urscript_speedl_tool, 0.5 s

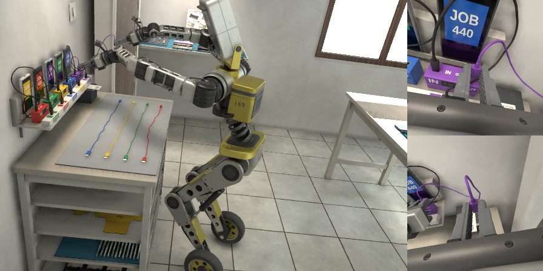R -403 475 1929, -91 42 -1, -1 0 100, 11. L -537 570 1745, -91 42 -3, -3 0 100, 15. Base. Camera 792, 6 45 89, 99 -13 0

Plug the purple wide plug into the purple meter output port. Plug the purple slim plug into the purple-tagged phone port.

speedl(in_tool([0.000, 0.000, 0.000, 0.00, 0.00, 0.00]), a=5) # right
rq_move(242) # right
speedl(in_tool([-0.031, -0.010, 0.012, 0.00, -0.05, -0.01]), a=5) # left
rq_move(237) # left
set_base([0.000, 0.000, 0.000])
